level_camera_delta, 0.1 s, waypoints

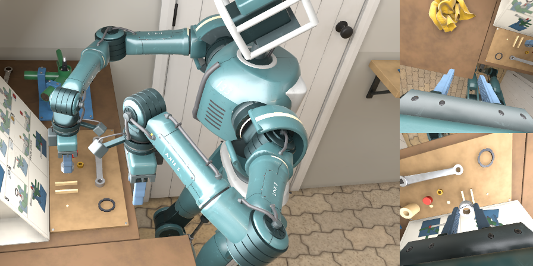R -207 946 928, 0 100 0, 24 0 -97, 33. L -15 747 684, 0 100 0, -24 0 97, 56. Base. Camera 1040, 10 64 76, 99 -16 0

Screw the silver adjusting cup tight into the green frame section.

R470450650500501499468 L501500500500501500500 B501501500
